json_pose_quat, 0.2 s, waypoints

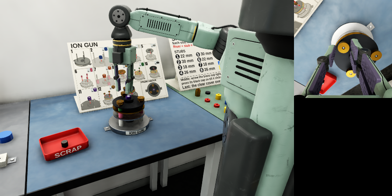R 712 128 136, 0 0 -100, -63 -78 0, 30. Base. Camera -15 299 418, 86 -31 -40, -34 -94 1
{"arm": {"position": [0.712, 0.128, 0.136], "rotation": [0.002, -0.942, 0.335, 0.001], "gripper": 0.030}, "base": [0.000, 0.000, 0.000]}

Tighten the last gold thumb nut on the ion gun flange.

{"arm": {"position": [0.711, 0.128, 0.136], "rotation": [0.001, -0.996, 0.092, 0.001]}}
